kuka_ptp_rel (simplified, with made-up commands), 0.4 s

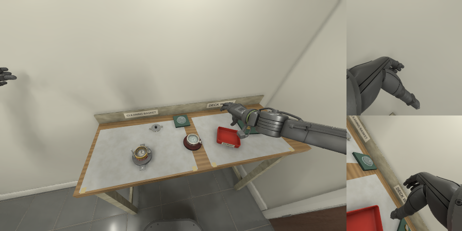R joints 116 78 -129 128 25 -36 59, 522 -275 135, 46 -7 -89, 83 40 40, 70, tips 13 -2 105, 18 81 105, 4 81 105, -11 81 102, -23 79 90. L joints 142 105 -113 108 -102 41 -89, 499 501 367, 79 -58 -22, -58 -81 3, 81, tips 13 10 103, 18 -89 104, 3 -90 105, -11 -90 102, -24 -88 86. Torso joints 687. Base. Camera 134 -2 521, 72 -2 -69, -3 -100 0

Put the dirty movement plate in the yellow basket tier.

R: PTP_REL {A1 -4.26, A2 -2.47, A3 6.50, A4 -24.82, A5 58.91, A6 -1.24, A7 -60.58}
R: GRIP(70.5)
L: PTP_REL {A1 0.06, A2 -0.09, A3 0.11, A4 -0.04, A5 0.06, A6 0.16, A7 0.01}
SET_torso({t1 -1.1})
